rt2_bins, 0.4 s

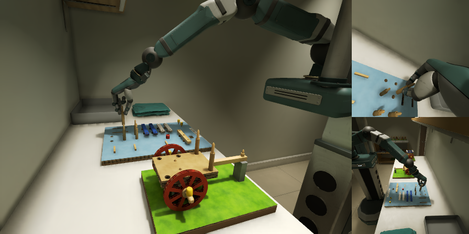R 344 678 128, 0 0 -100, 41 91 0, 0, tips 15 36 124, 16 59 125, 7 44 65. Base. Camera -350 731 326, 88 -36 -30, -36 -93 5

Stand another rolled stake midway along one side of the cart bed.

0 73 130 170 129 127 147 255 128 128 128 128 128 128 128 129 128 128 128 128
